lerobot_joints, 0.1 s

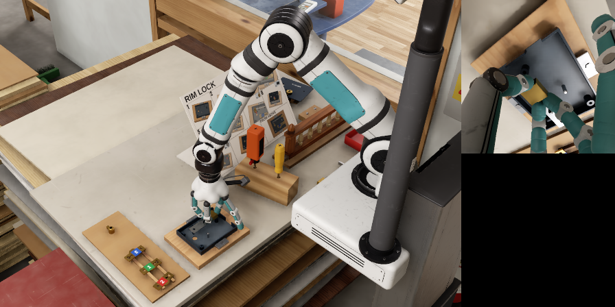R joints -27 40 118 0 22 -62, 458 203 71, 0 0 -100, 2 100 0, 18, tips 0 -22 146, 90 -30 145, 8 12 146, -8 12 146, -89 -29 145. Torso joints 885. Base. Camera -429 1007 1303, 54 -54 -64, -71 -71 0
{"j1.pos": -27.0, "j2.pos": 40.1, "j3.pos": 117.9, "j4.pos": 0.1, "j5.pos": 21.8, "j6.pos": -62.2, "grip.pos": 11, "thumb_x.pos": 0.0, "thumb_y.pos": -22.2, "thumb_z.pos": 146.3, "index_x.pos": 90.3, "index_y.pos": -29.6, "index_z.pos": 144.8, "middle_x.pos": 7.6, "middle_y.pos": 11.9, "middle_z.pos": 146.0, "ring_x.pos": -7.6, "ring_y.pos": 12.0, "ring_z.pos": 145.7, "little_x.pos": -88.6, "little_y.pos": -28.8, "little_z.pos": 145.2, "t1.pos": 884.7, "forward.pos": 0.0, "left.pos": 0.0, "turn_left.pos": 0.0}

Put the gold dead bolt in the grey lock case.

{"j1.pos": -25.1, "j2.pos": 38.2, "j3.pos": 123.1, "j4.pos": -0.3, "j5.pos": 18.9, "j6.pos": -63.4, "grip.pos": 2, "thumb_x.pos": 0.0, "thumb_y.pos": -3.2, "thumb_z.pos": 136.1, "index_x.pos": 89.8, "index_y.pos": -28.9, "index_z.pos": 144.6, "middle_x.pos": 2.5, "middle_y.pos": -4.0, "middle_z.pos": 136.9, "ring_x.pos": -1.7, "ring_y.pos": -1.7, "ring_z.pos": 136.8, "little_x.pos": -88.6, "little_y.pos": -28.9, "little_z.pos": 145.1, "t1.pos": 884.7, "forward.pos": -0.1, "left.pos": -0.2, "turn_left.pos": 0.0}
